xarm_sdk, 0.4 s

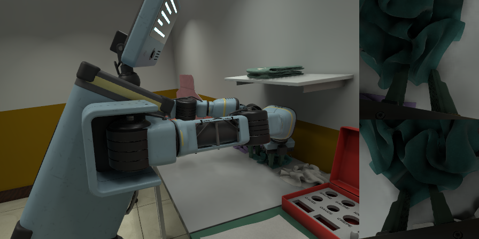R 686 -44 15, 7 23 -97, 94 -34 -1, 28. L 685 85 13, 0 -1 -100, -100 -3 0, 28. Base. Camera 1 -726 466, 36 90 -24, 92 -39 -10
right.set_servo_cartesian([686.3, -44.1, 15.3, -179.5, -13.8, 70.0])
right.set_gripper_position(219)
left.set_servo_cartesian([685.2, 85.2, 13.3, -179.7, -0.3, -88.1])
left.set_gripper_position(219)
base.move(0.0, 0.0, 0.0)

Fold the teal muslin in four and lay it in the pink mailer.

right.set_servo_cartesian([685.4, -44.0, 12.3, -179.1, -13.7, 70.0])
right.set_gripper_position(188)
left.set_servo_cartesian([685.9, 85.5, 10.3, -179.8, -0.3, -88.0])
left.set_gripper_position(188)
base.move(0.0, -0.2, 0.0)
